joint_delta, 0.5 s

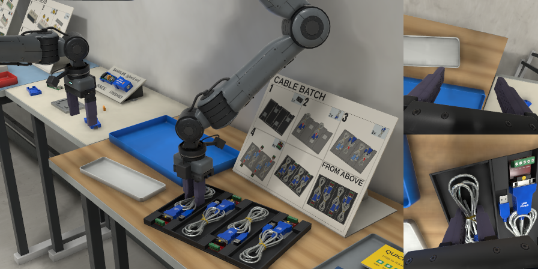R joints 12 48 -122 106 22 -56 -58, -42 -224 867, 0 -1 -100, -48 -88 1, 23. L joints -36 26 -29 128 -18 -85 17, 145 145 998, 0 0 -100, 63 78 0, 94. Torso joints 694. Base. Camera -1304 -529 1645, 89 20 -42, 20 -98 -3

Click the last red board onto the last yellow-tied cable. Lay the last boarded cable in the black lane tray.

R500499498499504500499521 L500501500500500501500501 B500500500
